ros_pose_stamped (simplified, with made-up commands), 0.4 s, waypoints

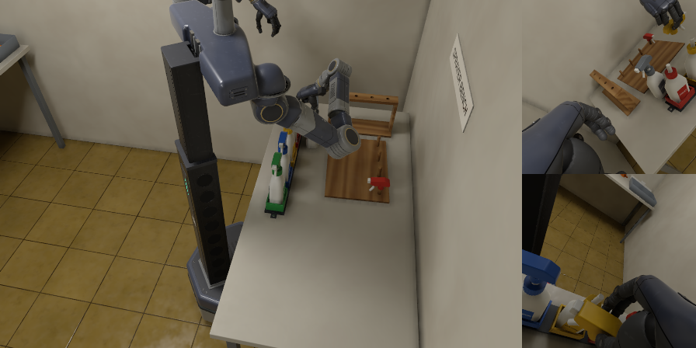R 346 43 286, -3 -4 -100, -67 74 -1, 20, tips 14 30 124, 24 65 125, 6 65 125, -10 43 56, -22 42 51. L 381 499 414, 0 1 -100, -65 76 0, 49, tips 15 -15 124, 23 -78 126, 6 -79 125, -10 -40 66, -22 -40 59. Base. Camera -326 -1173 1331, 26 66 -71, 92 -39 -3
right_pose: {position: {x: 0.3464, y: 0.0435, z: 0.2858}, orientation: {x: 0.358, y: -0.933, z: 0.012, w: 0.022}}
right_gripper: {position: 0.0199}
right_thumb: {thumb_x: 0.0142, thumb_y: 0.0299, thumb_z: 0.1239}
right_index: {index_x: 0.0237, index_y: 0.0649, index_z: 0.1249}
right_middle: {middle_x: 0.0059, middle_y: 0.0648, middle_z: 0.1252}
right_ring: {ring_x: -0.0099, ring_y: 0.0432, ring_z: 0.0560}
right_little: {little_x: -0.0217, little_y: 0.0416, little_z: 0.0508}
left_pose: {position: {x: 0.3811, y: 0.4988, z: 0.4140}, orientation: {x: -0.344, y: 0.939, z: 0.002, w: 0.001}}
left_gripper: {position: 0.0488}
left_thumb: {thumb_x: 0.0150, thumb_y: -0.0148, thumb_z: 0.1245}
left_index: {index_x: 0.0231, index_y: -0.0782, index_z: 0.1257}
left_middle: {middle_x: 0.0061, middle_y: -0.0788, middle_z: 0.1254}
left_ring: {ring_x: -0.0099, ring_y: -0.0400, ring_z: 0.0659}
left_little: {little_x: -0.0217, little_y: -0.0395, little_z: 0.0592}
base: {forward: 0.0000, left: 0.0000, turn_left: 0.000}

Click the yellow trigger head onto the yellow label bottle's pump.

right_pose: {position: {x: 0.3008, y: 0.0832, z: 0.2929}, orientation: {x: 0.450, y: -0.893, z: 0.011, w: 0.027}}
right_gripper: {position: 0.0055}
right_thumb: {thumb_x: 0.0181, thumb_y: 0.0617, thumb_z: 0.1109}
right_index: {index_x: 0.0216, index_y: 0.0494, index_z: 0.1198}
right_middle: {middle_x: 0.0056, middle_y: 0.0490, middle_z: 0.1180}
right_ring: {ring_x: -0.0100, ring_y: 0.0435, ring_z: 0.0559}
right_little: {little_x: -0.0213, little_y: 0.0416, little_z: 0.0507}
left_pose: {position: {x: 0.3811, y: 0.4986, z: 0.4145}, orientation: {x: -0.344, y: 0.939, z: 0.002, w: 0.001}}
left_gripper: {position: 0.0491}
left_thumb: {thumb_x: 0.0156, thumb_y: -0.0144, thumb_z: 0.1245}
left_index: {index_x: 0.0230, index_y: -0.0786, index_z: 0.1257}
left_middle: {middle_x: 0.0064, middle_y: -0.0780, middle_z: 0.1254}
left_ring: {ring_x: -0.0100, ring_y: -0.0399, ring_z: 0.0658}
left_little: {little_x: -0.0214, little_y: -0.0395, little_z: 0.0589}
